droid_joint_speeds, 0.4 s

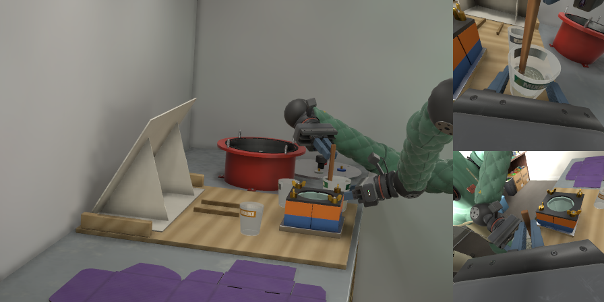R joints 38 71 -16 103 -34 93 -64, 622 -453 165, -18 91 -37, 98 20 0, 11. L joints 117 -15 -112 106 31 -72 -60, 601 -449 50, 82 -47 -32, -50 -87 0, 67. Torso joints 458. Base. Camera 1299 1448 576, -20 -96 -21, -98 19 7

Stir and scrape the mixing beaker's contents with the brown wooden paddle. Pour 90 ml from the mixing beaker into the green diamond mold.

[-0.42, 0.37, 0.20, 0.04, 0.26, -0.01, -0.31, 1.00, 0.00, 0.00, 0.00, 0.00, 0.00, 0.00, 0.00, 0.42, -0.003, 0.000, 0.000, 0.003]
